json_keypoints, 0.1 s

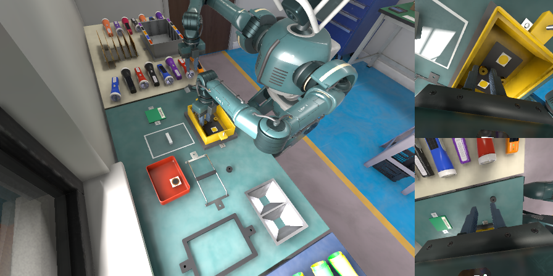R 351 -253 134, 0 -1 -100, -100 0 0, 29. L 403 3 48, 1 1 -100, -95 -33 -1, 26. Base. Camera 677 506 690, -30 -52 -80, -90 44 5
{"right": {"points": [351.6, -251.8, 254.4, 375.8, -252.9, 134.4, 326.9, -252.9, 134.4]}, "left": {"points": [401.9, 1.7, 168.4, 380.8, -4.9, 48.2, 424.2, 10.1, 48.5]}, "base": [0.0, 0.0, 0.000]}

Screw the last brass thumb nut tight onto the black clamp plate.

{"left": {"points": [402.3, 1.5, 169.4, 386.1, -13.4, 49.2, 419.1, 18.5, 49.6]}, "base": [-0.1, -0.2, 0.000]}
